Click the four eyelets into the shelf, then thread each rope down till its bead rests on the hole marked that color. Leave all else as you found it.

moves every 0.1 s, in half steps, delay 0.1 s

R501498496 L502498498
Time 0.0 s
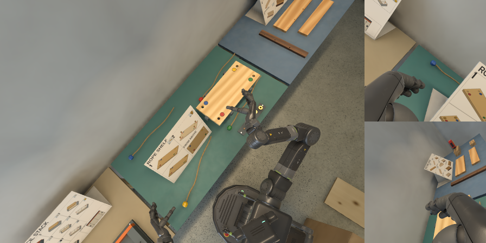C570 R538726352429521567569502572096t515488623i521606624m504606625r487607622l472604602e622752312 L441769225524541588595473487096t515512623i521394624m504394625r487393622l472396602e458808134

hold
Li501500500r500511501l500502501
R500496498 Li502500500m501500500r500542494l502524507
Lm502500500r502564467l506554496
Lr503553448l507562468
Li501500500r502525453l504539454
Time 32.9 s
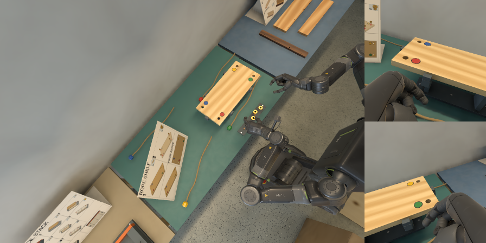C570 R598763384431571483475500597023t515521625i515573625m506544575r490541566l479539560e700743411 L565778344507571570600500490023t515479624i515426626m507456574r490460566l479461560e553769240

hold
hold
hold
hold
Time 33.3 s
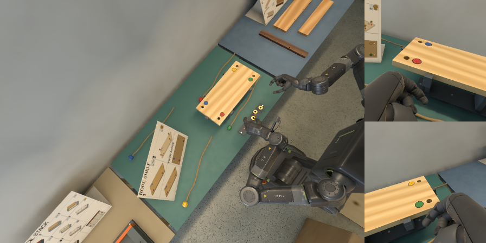C570 R597763383431571483475500597023t515521625i515573625m506544575r490541566l479539560e701743411 L565778343507571570600499490023t515479624i515426626m507456574r490460566l479461560e553769240

hold
R499502496 L500500498
R494524489500496498500t500499500i500501500 L502516500498504500500
R486550483502492498500 L504534499496508501500
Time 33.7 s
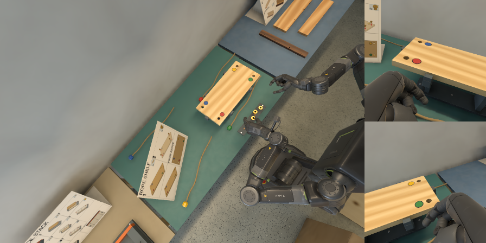C570 R597764383432571483475500597023t515521625i515573625m506544575r490541566l479539560e701743411 L565779344507571570600499490023t515479624i515426626m507456574r490460566l479461560e553769240

R476580474501488496500 L504552501496510501500
R470596467503486495500e472544494 L504564501496512501500
R468606464503484495500e469548490 L505570503494514501500
R468606464503484495500e471548490 L504570501494514501500
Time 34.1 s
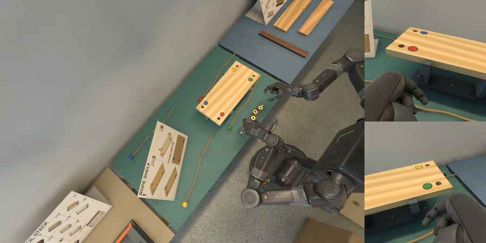C570 R591784377436574477465499594024t515520625i515574625m506544575r490541566l479539560e695752409 L566792344513574566598500481023t515480624i515426626m507456574r490460566l479461560e555773236

R470606466501484496500 L505568503495514503500
R470602466501484496500 L507568503495514503500
R478584472501486496500 L507556503496512501500e506510490
R484558481501490496500 L504538501498508500500e503504493
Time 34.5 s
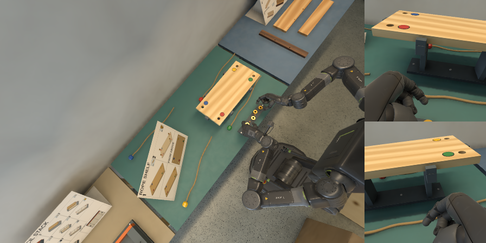C570 R586803371441576471456500590024t515520625i515574625m506544575r490541566l479539560e690761407 L567805345518576562596500473023t515480624i515426626m507456574r490460566l479461560e557776234

R494526491 L502516500
R499508494
hold
hold
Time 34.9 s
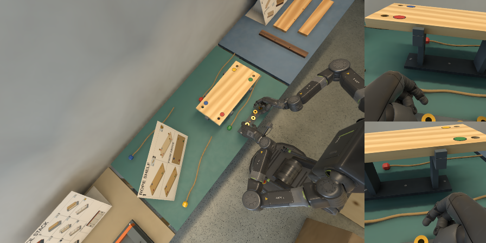C570 R584809369443577470453500588024t515520625i515574625m506544575r490541566l479539560e688764405 L567808345519576562596500470023t515480624i515426626m507456574r490460566l479461560e557777233

hold
hold
hold
R502498502 L502498500
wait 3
R496518499500506502500t500506500i500495500 L501518504500496500500t500496501i500506500
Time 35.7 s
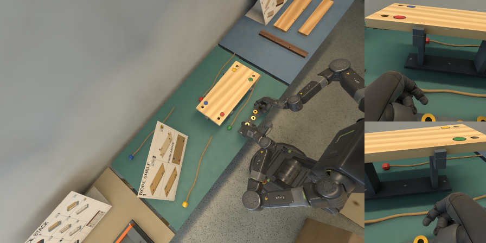C570 R584809369443577470453500588024t515520625i515574625m506544575r490541566l479539560e688764405 L567808345519576562596500471023t515480624i515426626m507456574r490460566l479461560e557777233

R492536500500512502500e483524487 L501536506498490500500
R493542497500514500500 L501542506498488500500t500495500i500506499
R498528498500512500500t500505500i500495500 L500528502500490500500t500494500i500507500
R502516498500508500500t500504500 L502518500t500494500
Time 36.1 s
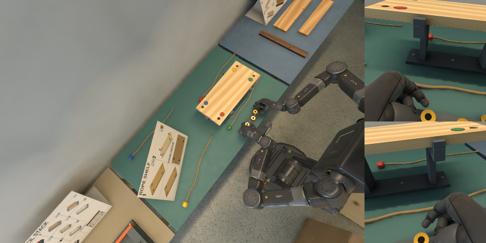C570 R583814369441576473459500591017t515525625i515570625m506544575r490541566l479539560e686768403 L567814346516577562597500475017t515476625i515432626m507456574r490460566l479461560e559780235

Rt500505500i500495500 L502504498500496500500t500495500
Rt500505500i500495500 Lt500499499i500503499
Rt500505500i500497500 Lt500492497i501510497m500500499r500500499l500500499
Rt500506498i500493498m500500499 Lt501484495i502517494m500500497r500500497l500500497
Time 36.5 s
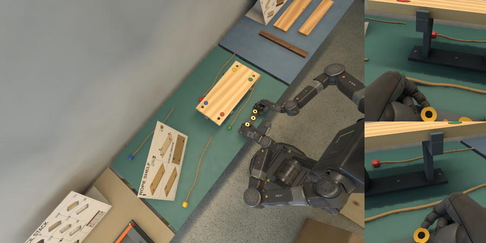C570 R583816369440576476462500593010t515529625i515566626m506544575r490541566l479539560e685770402 L567816346514577562598500479012t515473625i515436626m507456574r490460566l479461560e560782235

Rt501513495i502486495m500500497r500500497l500500497 Lt502479493i503520493l501500497
Rt502519493i503480493l501500497 L502498500m500500497r500500497
Rm500500497r500500497 L502496500t502480494m500500497r500500497l501499497
R502488500t502520494m500500497r500500497l501501497 L502486500m500500497
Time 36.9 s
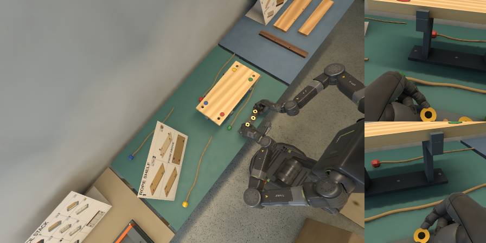C570 R583816369440576475462500593009t515530624i516564625m506544572r490541563l479539557e685770402 L567817346514577562598500479009t515471624i515437625m507456571r490460563l479461557e560782236

R502470500t501514496i502488496m500500497 L502470500m500500497r500500497
R502432502t501511497i501491497m500500497r500500497 L500434498m500500497r500500497l500500498e481472506
R505400505500502500500t501509498i501493498m500500497r500501497l500500498 L497400495500498500500e474458512
R512382510502506500500i501491498m500500497l500500498 L492380490500496502500m500500497r500499497l500500498e470450513
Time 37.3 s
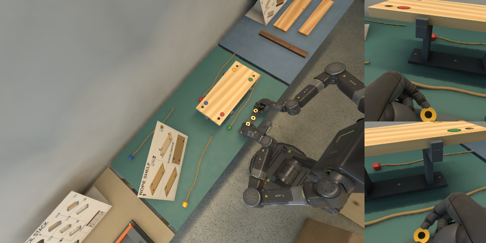C570 R583811369440576475462500593009t515530624i516564625m506544569r490541561l479540555e685768404 L567811346514577562598499479009t515471624i515437625m507456568r490460560l479460554e559780236

R517382515502506500500m500500497r500501497l500500498e502438520 L490380484500494500500e474450512
R518382519500508500500t501512497i501488497m500500497l500501498e506436517 L486380483500492500500m500500497l500499498e474448514
R515384523500508500500t501514496i502486496m500500497r500501498e507436515 L481384486500492500500e477446515
R505394540500508500500t501516495i502485495e509442512 L462394494500492500500m500499498r499499499e479446515
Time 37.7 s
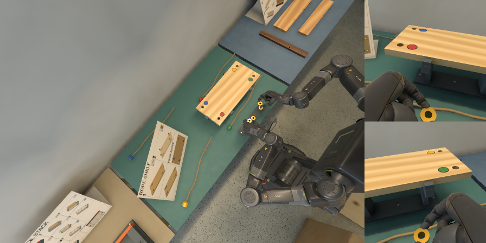C570 R586787372439576479466500594009t515530624i515564625m506544565r490542557l479540552e685755407 L565787343511577563599500483009t515471624i515437625m507456565r490459557l479460552e553770239

R490410559500508500500t501514496i502487496m500501498l500501499e512452510 L440410505500492500500
R473438582500506500500t501508498i501492498r499501499e511466506 L414440519500492500500
R459468595500504500500e507482503 L400470530500492500500
R451490605500506500500t501509497i501491497e500494502 L391492538500494500500
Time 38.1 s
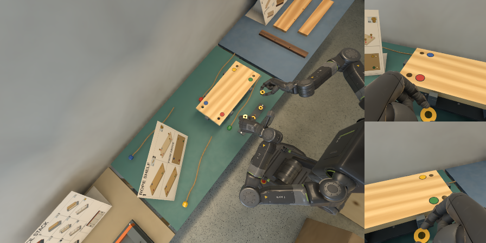C570 R584769384438576482471500596009t515530624i515564625m506545563r490542556l478542551e687745409 L553769344508577564599500488010t515471624i515437625m507455563r490458556l478459551e550760241

R449498603t501512497i502488497e489498498 L390498542500496502500
R449500603500506502500t501514496i502486496e479496496 L390500540500496502500
R448498601t501516495i502485495 L392500540500494502500
R448500601502506502500t502517494i503483494 L392500540502494502500
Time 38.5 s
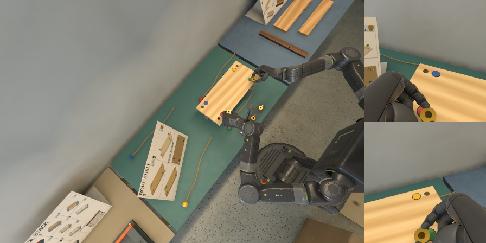C570 R572768408438576484475500597009t515531624i515564625m506545562r489543556l478542551e684744409 L528769353506577563600499492010t515471624i515437625m507455563r490458556l478459551e549758247

R449502603t502519493i503481493 L392502540502494502500
R448508599500504500500t502519494 L394510539500494502500
R448514593500504500500e441498482 L400516540e505486562
R457524568 L428526534500496502500e507492552
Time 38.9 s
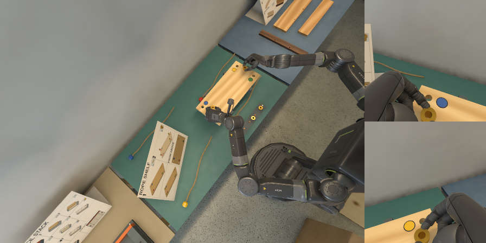C570 R561769428438577485477501597009t515531624i515564625m506545562r489543556l478542551e674744406 L505770361503577564600499496010t515471624i515437625m507455563r490458556l478459551e550756258

R472530541502504502500 L456528524
R486522513 L484522512
hold
R502500498t501514496i502487496
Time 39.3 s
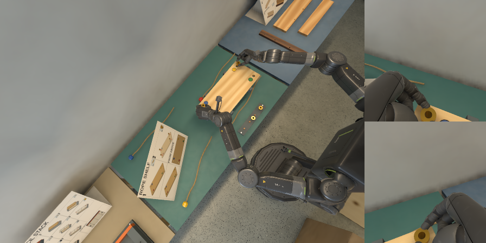C570 R555774436437576486479500598009t515531624i515564625m506545562r489543556l478542551e669745404 L497775366503577564600499497010t515471624i515437625m507455563r490458556l478459551e550756262

Rt501508498i501492498
hold
Rt501509498
L500498500
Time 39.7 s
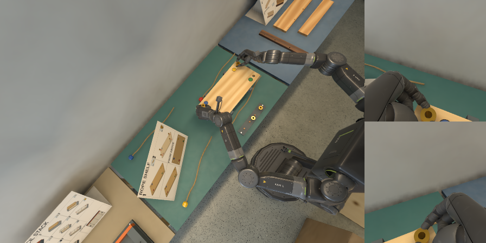C570 R555775436437576487479500598010t515530624i515564625m506545562r489543556l478542551e669746404 L497775366502577564600500497010t515471624i515437625m507455563r490458556l478459551e551756262

R500500498 L496496501
R498506498 L495496503
R498512498 L497500503
R502514498 L500506502
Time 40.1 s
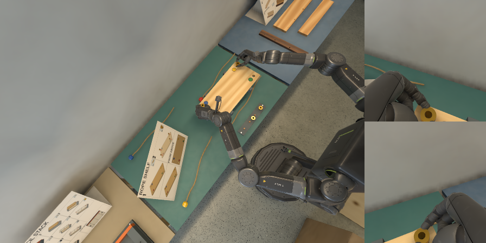C570 R555775436437576487479500598010t515530624i515564625m506545562r489543556l478542551e669746404 L496775366502577564600500497010t515471624i515437625m507455563r490458556l478459551e551756263

R502514498 L502510500
R503514497 L502514500
R502508500 L502514498
L502512500
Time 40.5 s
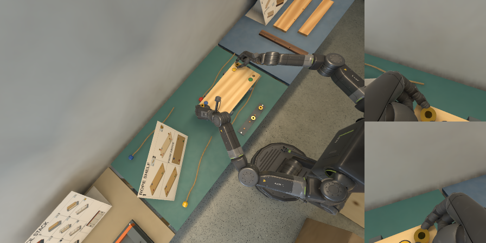C570 R555779436437576487479500598010t515530624i515564625m506545562r489543556l478542551e669748404 L495777367502577564600500497010t515471624i515438625m507455563r490458556l478459551e551757264

L502506498
R502498498
hold
hold
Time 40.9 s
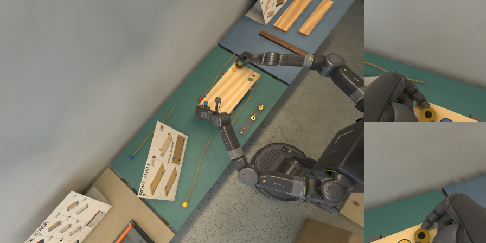C570 R555779436437576487479500598010t515530624i515564625m506545562r489543556l478542551e669748404 L496779367502577564600500497010t515471624i515438625m507455563r490458556l478459551e551758263

hold
hold
R502498498
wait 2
Rt500505499i501496499 L502498500t501490497i502510497
Rt500499500i500499500 Lt500501500i500501500
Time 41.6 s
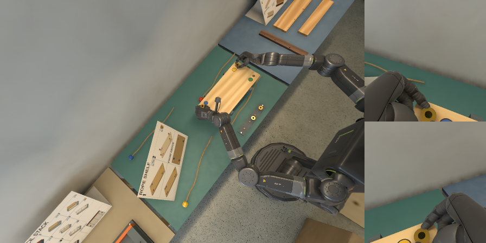C570 R555779436437576487479500598010t515530624i515564625m506545562r489543556l478542551e669748404 L496779367502577564600500497010t515471624i515438625m507455563r490458556l478459551e551758263

Ri500501500 Li500499500
R502498498t500498500i500501500 Lt500501500i500498500
Rt500498500i500502500 Lt500501500i500498500
Rt500497500i500503500 Lt500502500i500498500
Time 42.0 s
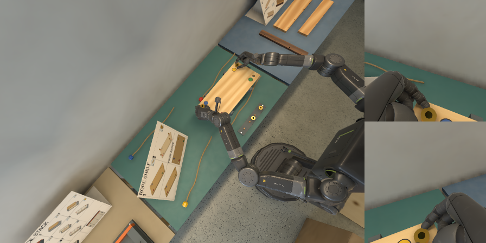C570 R555779436437576487479500598012t515529624i515566625m506545562r489543556l478542551e669748404 L495779367502577564600500497013t515473624i515436625m507455563r490458556l478459551e551758264

Rt500496500 Lt500504500i500497500
Ri500501500
Rt499497500 Lt500502500
hold
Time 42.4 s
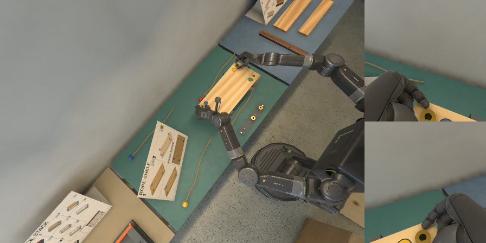C570 R555779436437576487479500598017t515525624i515569625m506545562r489543556l478542551e669748404 L495779367502577564600500497018t515476624i515432625m507455563r490458556l478459551e551758264

R502492498t499498500 L502490498
R503480497 L502480498
R506476489496500499500m500499502r500499501l500499501 L514476497501500494500t500499500m500501503r500501502l500501502
R510486471485500497500t500501500m500499506r500499502 L536488494499500486500i500499500m500501507r500500504l501502503
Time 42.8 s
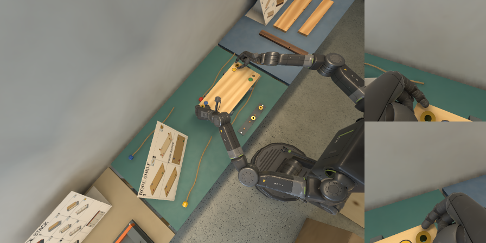C570 R555777436437576486479501598019t515523624i515568625m506545563r489543556l478542551e669747404 L496777367503577564600499497018t515476624i515432625m507455563r490458557l478459551e551757264

R511504465483498498500i500501500r500498506l501498505 L540502494499500484500m500502507r500501503l500501505
R508518478m500499504r500499504l501499503 L525518495500500490500m499501507r500501506
R503528495498500498500m500498504r501498504l501499506 L507528496m499500502l500500502
R500534500m500498504r501498503 L502534498m499500502r500500504l501500502
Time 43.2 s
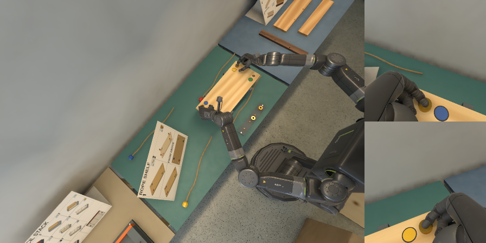C570 R556778431438576480478508597017t515524624i516568625m506543569r490541561l478540555e670748404 L502778366508576564600492497016t515476624i516431625m506457571r490460563l478460556e551759262

R500540498r500499503l501499504 L502538500m500500502r500500502
Rm500501503r500500502l500500502e497508497 L500536502i498499500m500500502r500500502l500500502
Ri498502501l500500501 L501534504m500499502l500500502
Rr500501501
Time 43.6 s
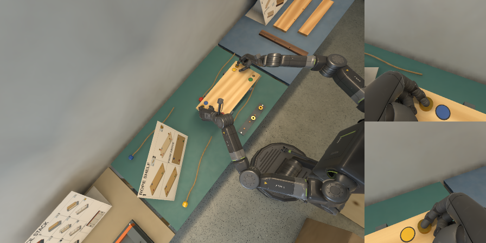C570 R557779431436575482479506598016t515524624i517568625m506543572r490539564l479539559e670749404 L502779365507575566600494497016t515476624i517431625m506457573r490460565l478461558e551760262

Ri497502501r500501501
R497530497t500497500i496507501r500501501 L501528504t499505500i496494501
R497510497t500496500i496509501m500500501r500500501 L501506504i496492501
R501486494t500496500i495510500 L509480502i495492501e494480501
R517472474497496495500i495510500 L537468492495504497500i495492500
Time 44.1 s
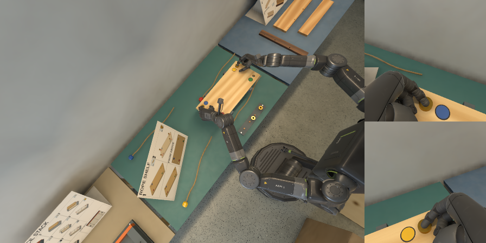C570 R557779431437575481479507597020t515521624i516570625m506543574r490540565l478539559e670748404 L502779366508576565600493497021t515479624i515430625m506456574r490460566l478461559e551758262

R542462448500492498500 L575462478498508500500i497494500
R563466423502490502500i500501500e566488523 L606470469500510502500i500501500
R574478415502490502500i501496500e570492520 L617478465503512503500i501503500
R570490415502488502500i502495500e565500515 L616490467501512504500
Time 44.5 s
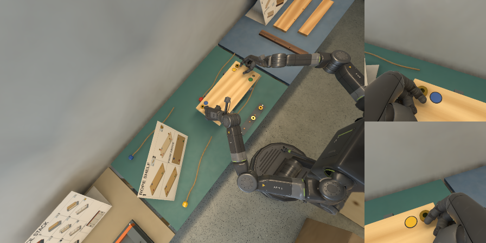C570 R563774422439576479475507597026t515520624i513579626m506543574r490540566l478539559e678746407 L514774363510577564599493493026t515480624i513422626m506456574r490460566l478461559e550759255

R564496417502488500500e555502511 L612496470500512502500
R564502417502488500500e555504509 L613502474500512502500i501502500
R563508415502488500500e550506506 L613508476500512502500
R560522416502486502500e546514502 L613522482498512502500
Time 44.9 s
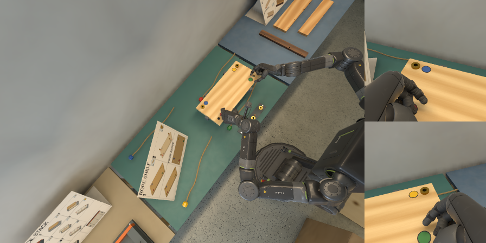C570 R577773405440576476468504595024t515520624i515574626m506543574r490540566l478539559e691746410 L537772357513576564599495486025t515481624i515425626m506456574r490460566l478461559e550761247

R554534417504486501500e537518500 L610534489501512504500
R548552420502488502500 L606548498501512504500
R541564424502488500500 L601560503500512502500
R531576436502490500500 L589572505500510502500
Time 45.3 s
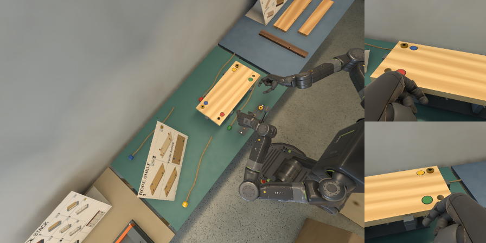C570 R588779389441576473460502592024t515520624i515574626m506543574r490540566l478539559e699750410 L559779354515576563598498478025t515481624i515426626m506456574r490460566l478461559e552767247

R525584446502490500500 L579580506500510502500e523548511
R518594459 L560592505500508502500e525548503
R511596473502496502500 L540598506e527548494
R503580487 L519586502500502500500e524540489
